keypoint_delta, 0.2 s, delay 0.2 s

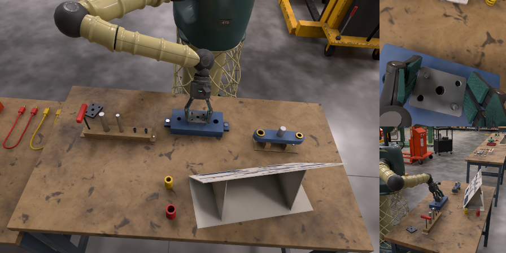R 80 819 680, -3 83 -55, -100 0 6, 74. Camera 1744, 4 79 61, 100 -6 0

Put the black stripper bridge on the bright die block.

R501500500516500499483500501
